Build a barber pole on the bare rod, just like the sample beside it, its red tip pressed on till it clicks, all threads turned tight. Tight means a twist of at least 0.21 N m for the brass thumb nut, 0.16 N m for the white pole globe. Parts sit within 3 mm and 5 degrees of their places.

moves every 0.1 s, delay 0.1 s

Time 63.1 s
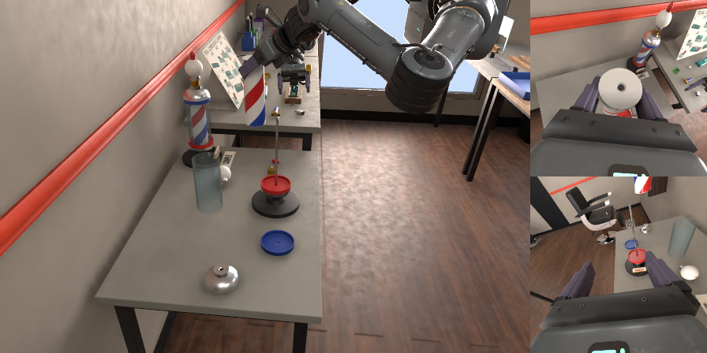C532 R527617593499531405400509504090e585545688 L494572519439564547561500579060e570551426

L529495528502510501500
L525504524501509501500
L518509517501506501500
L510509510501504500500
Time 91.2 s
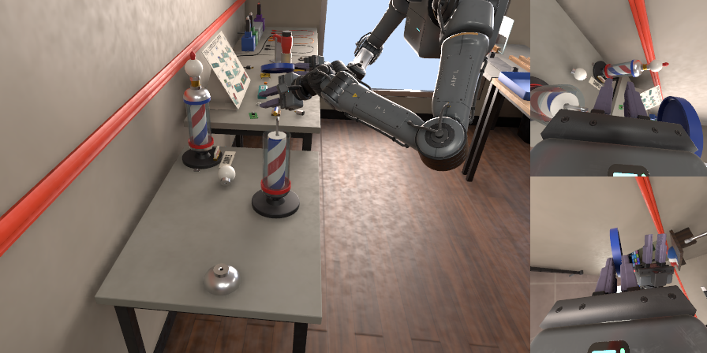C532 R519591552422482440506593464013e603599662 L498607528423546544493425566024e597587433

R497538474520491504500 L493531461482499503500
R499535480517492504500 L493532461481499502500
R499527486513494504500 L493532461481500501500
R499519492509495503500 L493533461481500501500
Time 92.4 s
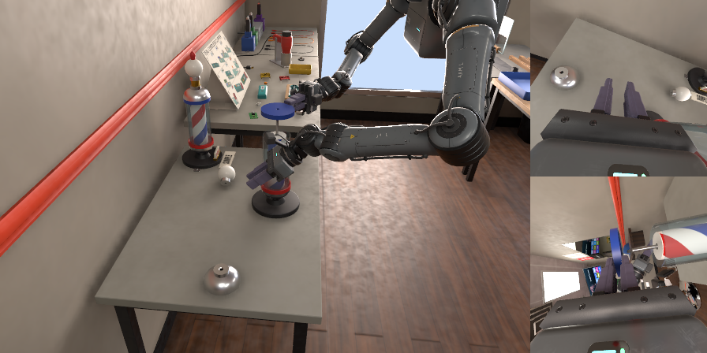C532 R518611539434500425500600500013e595597659 L490648482423564501497495600024e598581428

L500507495
L499503498499500500500
hold
hold
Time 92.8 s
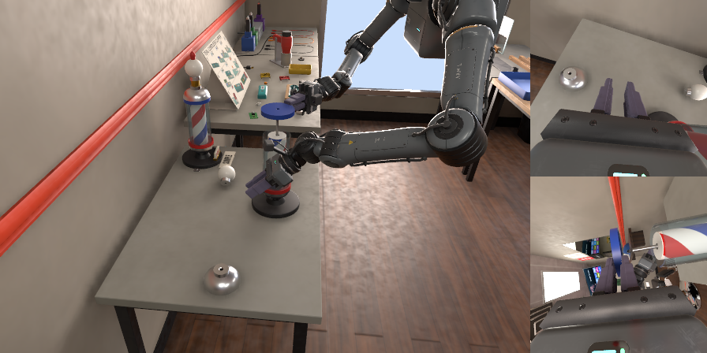C532 R518611539434500425500600500013e595597659 L489651479423564498497500600024e598582429

hold
R500503500e497498501
R500507500
R499509500
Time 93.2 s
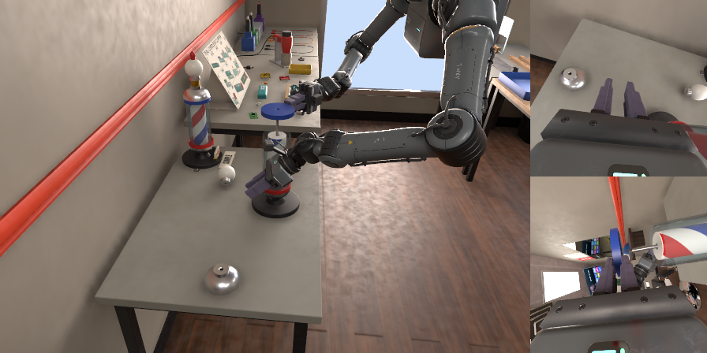C532 R518612539434500425500600500013e594597659 L489651479423564498497500600024e598582429

R500510500
R500507500
R500505500
R500505500
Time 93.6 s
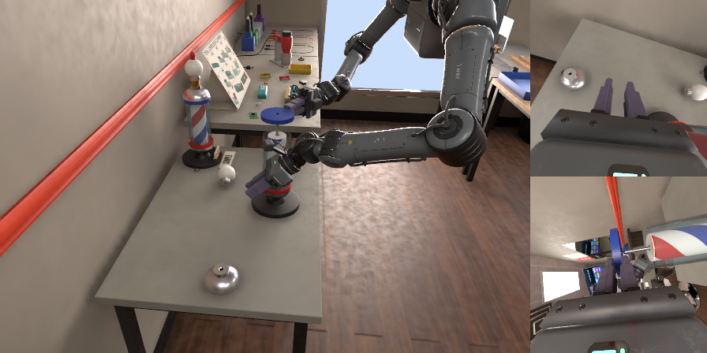C532 R518615539434500425500600500013e595598658 L489651479423564498497500600024e598582429

R500506500
R500505500
R500504500
hold
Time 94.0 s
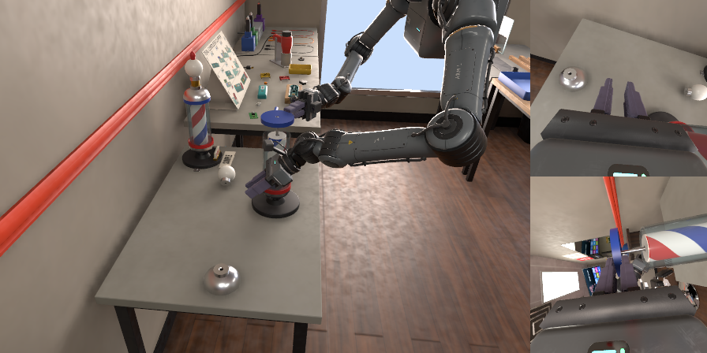C532 R518618539434500425500600500013e595598657 L489651479423564498497500600024e598582429

hold
hold
R499506500
R499514500
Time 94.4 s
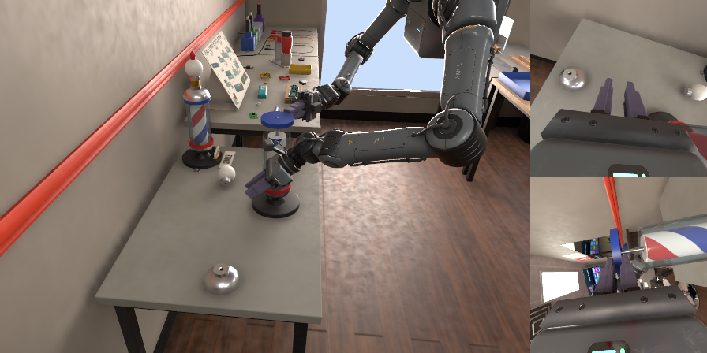C532 R518619539434500425500600500013e596598657 L489651479423564498497500600024e598582429

R500522500
R501525500
R501521500
R500514500
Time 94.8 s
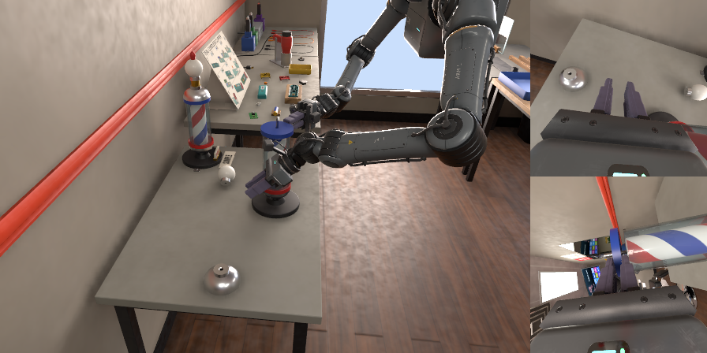C532 R518629539434500425500600500013e597601654 L489651479423564498497500600024e598582429

R499509500
R500505500500500500521
hold
hold
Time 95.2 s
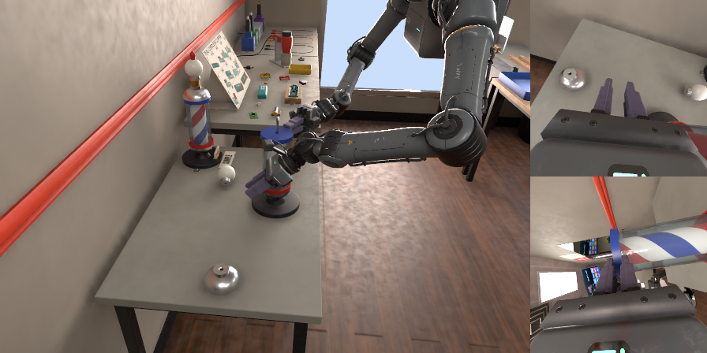C532 R518632539434500425500600500013e597602653 L489651479423564498497500600024e598582429

hold
hold
hold
hold
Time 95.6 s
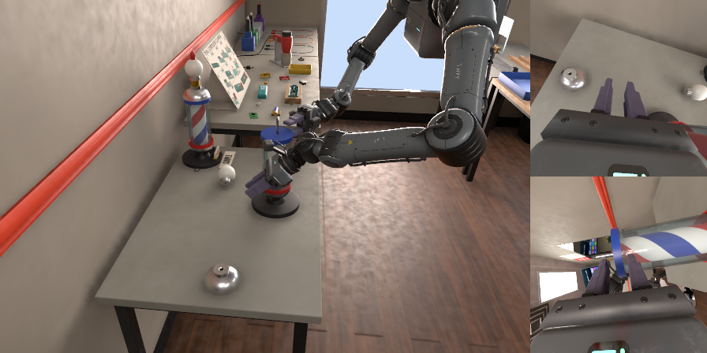C532 R518631539434500425500600500034e597602653 L489651479423564498497500600024e598582429

hold
R503501504 L498502494499499500540
R506501508 L496505486500498499540
R513499514 L493509475500496499540
R519497518 L490512465500494500540
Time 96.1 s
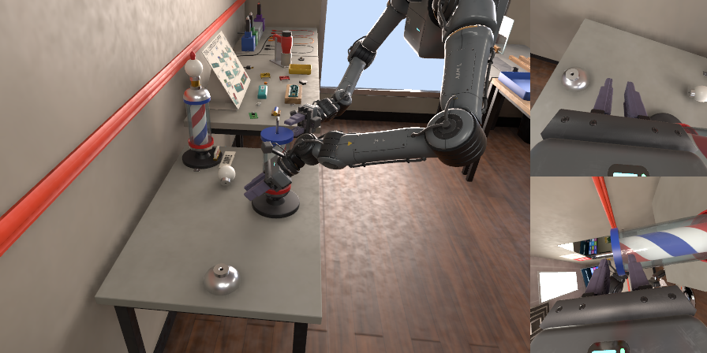C532 R520632542434500425500600500034e600601656 L488653475424565496495500600035e598582428

R525494518 L489516462500493500500
R529489515 L488519461500493499500
R528483508 L487522462500492499500
R525478500 L487526463500492499500
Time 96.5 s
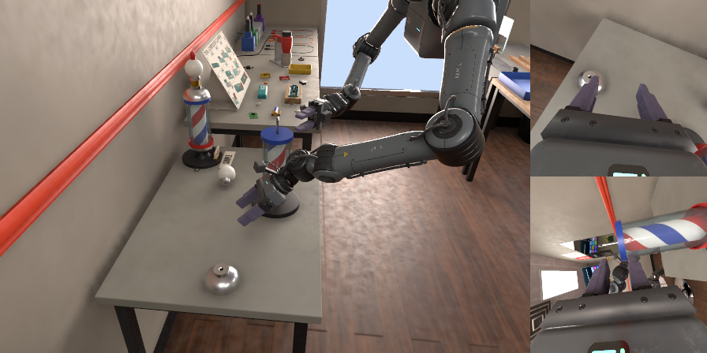C532 R531628549434500425500600500034e607598665 L483660458425565488484500599068e596583430

R519477493e502496507 L486528468500493500500
R512480491e498498503 L485528473500493500500
R506485492e499500500 L486526480500494500500
R503490495 L488523485499495500500
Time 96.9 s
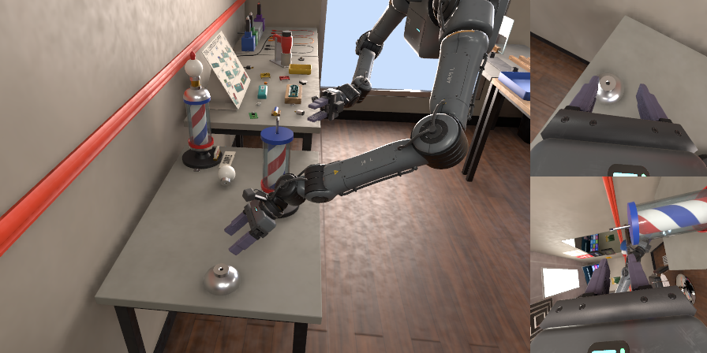C532 R539619546434500425500600500034e608597667 L477673444427566480473500596068e590589438

R502495497 L492518489499496500500
R501498499 L494511493500497500500
L496506496
L498503499
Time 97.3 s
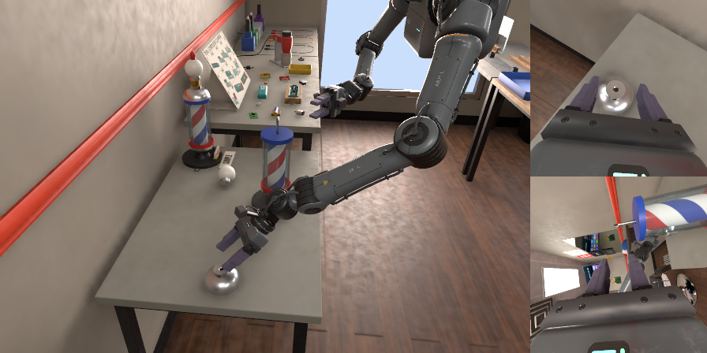C532 R540617545434500425500600500034e608597667 L473680440428566476468500595068e586592444

hold
hold
hold
L498504499
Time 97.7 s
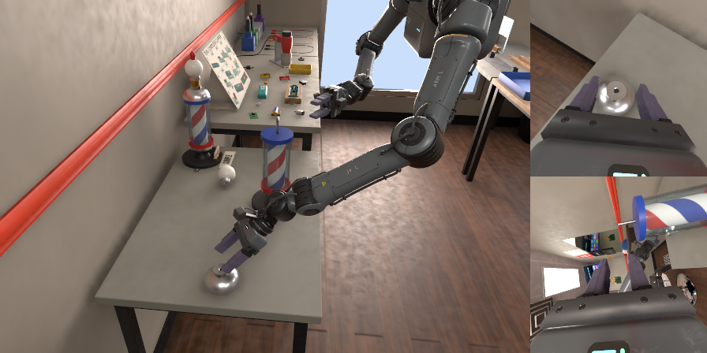C532 R539617545434500425500600500034e608597667 L473680440428566476468500595068e586592444

L496509498
L494513498
L493515498
L495512499
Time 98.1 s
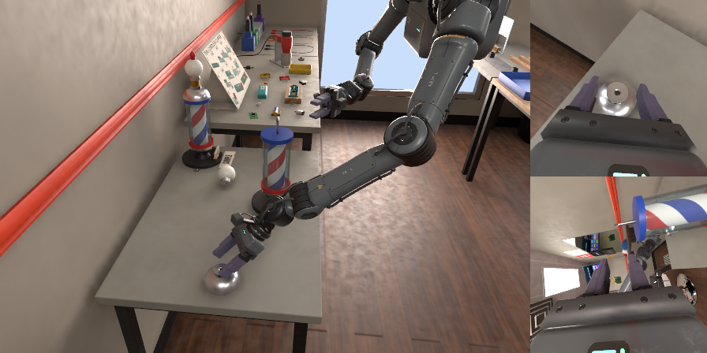C532 R539617545434500425500600500034e608597667 L470686439428566476468500595068e582594450

L497507499
L498504499
hold
hold
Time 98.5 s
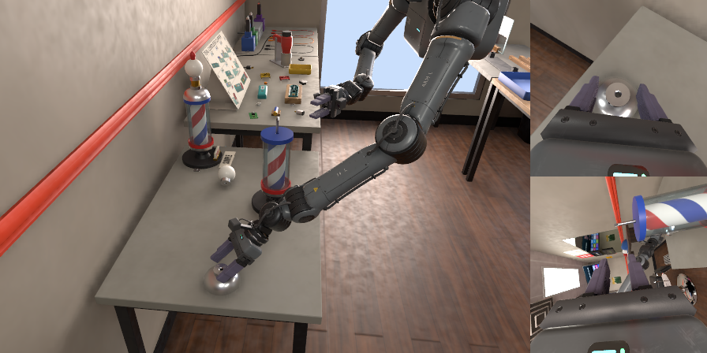C532 R539617545434500425500600500034e608597667 L469688439428566476468500595068e579595452

L501500500500500500460
L501500499500500500460
L500500500500500500460
hold
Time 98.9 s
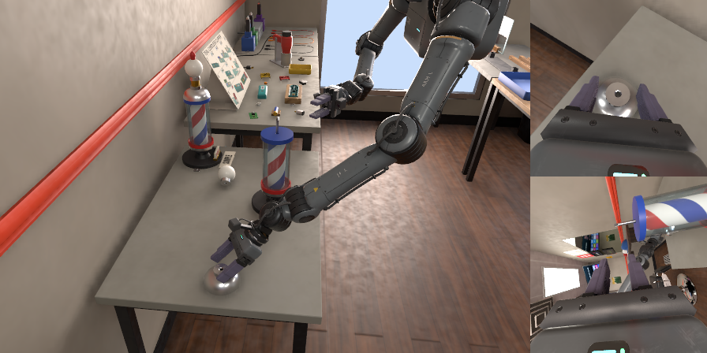C532 R539617545434500425500600500034e608597667 L469688439428566476468500595058e580595452

L500500500500500500460
L500500500500500500460
L500500500500500500490
L500500500500500500490
L500500500500500500490
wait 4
L500497500
L500492500
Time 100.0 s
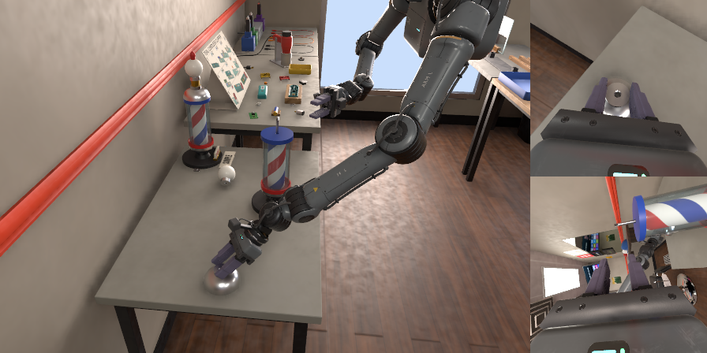C532 R539617545434500425500600500034e608597667 L469688439428566476468500595040e580595452

L502482498500499500500
L504472496500497500500
L508465492500496499500
L511460488500495499500e521486471
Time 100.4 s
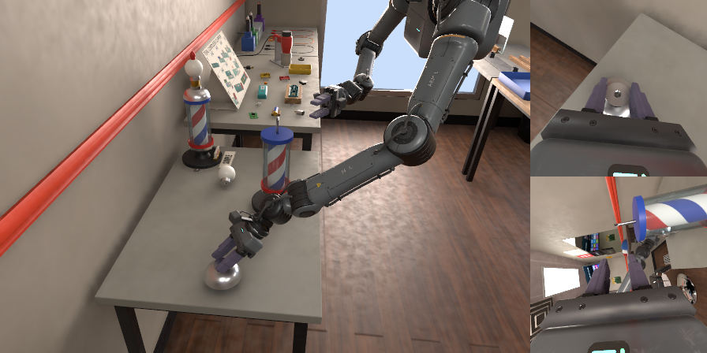C532 R540617545434500425500600500034e608597667 L471678438429566474465500594040e586591442

L515460484500494500500
L518461481501494500500
L520462478501494500500
L521463476500494500500
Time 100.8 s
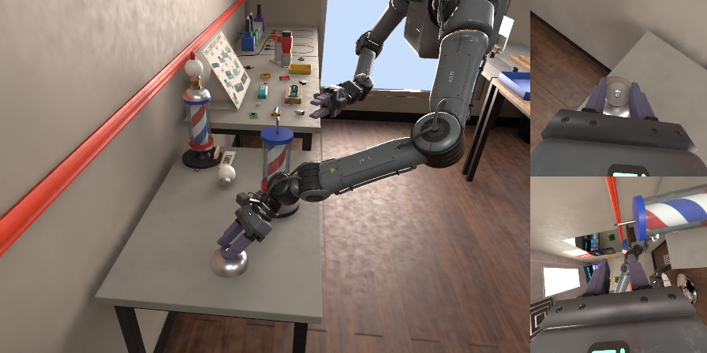C532 R540617546434500425500600500034e608597667 L478661431432567468457500590040e596582429

L524465475500494500500
L525466475500493500500
L526467474500493499500
L527467473500493499500
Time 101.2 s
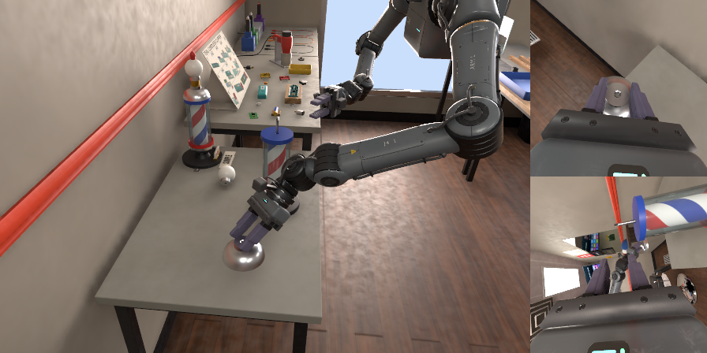C532 R540617545434500425500600500034e608597667 L489645420436567462449500586040e604567418

L527467472500493500500
L527468473500493500500
L525472477500494500500
L521476481500495500500e476419498
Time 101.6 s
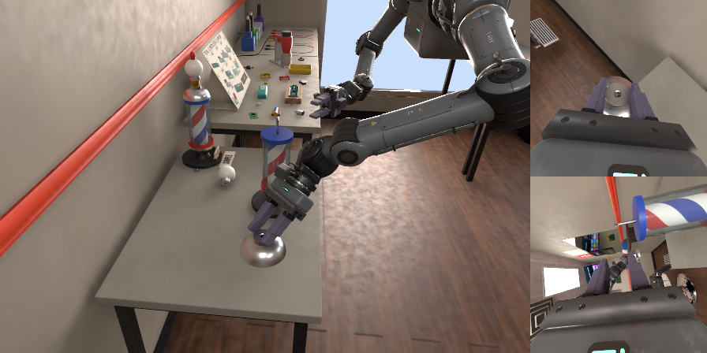C532 R540617545434500425500600500034e608597667 L501631409440567456441500580040e605540411

L521476482500495500500e474423506
L526472477500494500500
L530469474500493500500
L532468474500493500500
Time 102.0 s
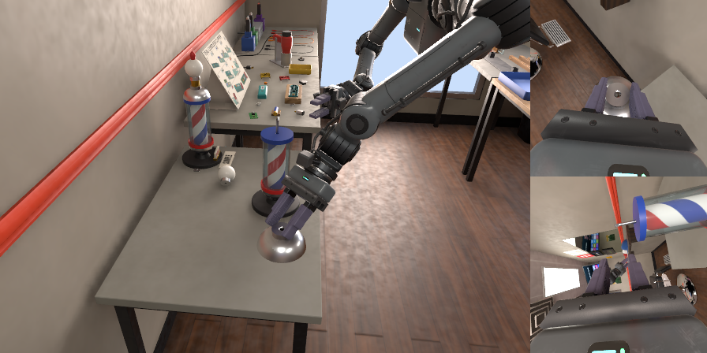C532 R539617546434500425500600500034e608597667 L512619400443566451435500576040e596508415

L531468476499493500500
L530469477499494500500
L529470480500495500500
L526474483500496500500
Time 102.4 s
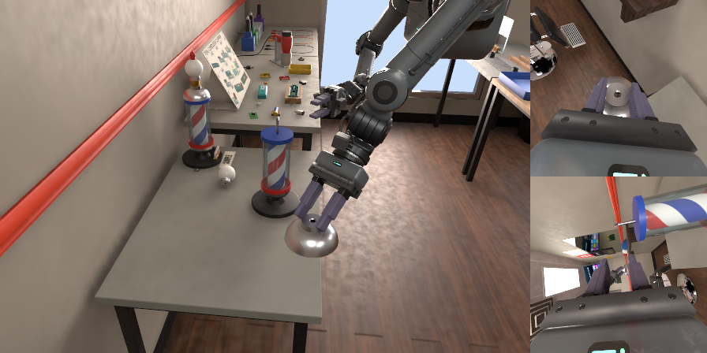C532 R539617545434500425500600500034e608597667 L526605390448566446428500569040e600489423

L521479487499497500500
L514485491
L509490494500499500500
L505495497
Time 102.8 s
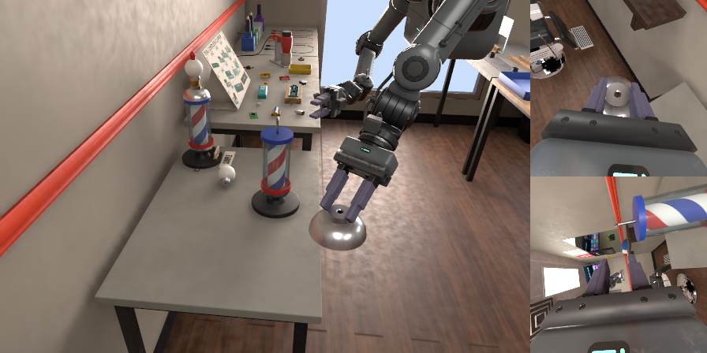C532 R539617545434500425500600500034e608597667 L534597385450566444425500566040e604481427

L502498498
hold
L500499500
hold
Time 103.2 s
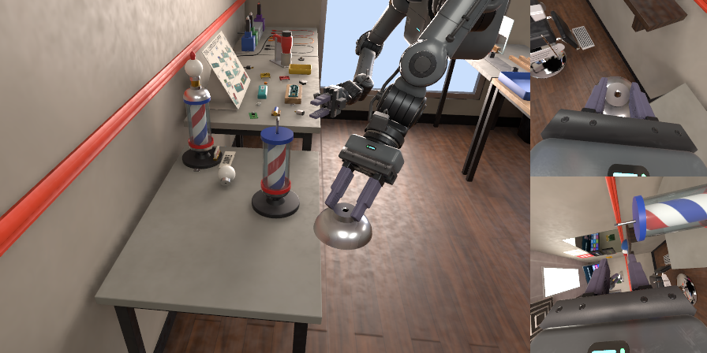C532 R539617545434500425500600500034e608597667 L535596385450566443425500566040e604480427

hold
B500499500
B501495500
B503489500
B506481500
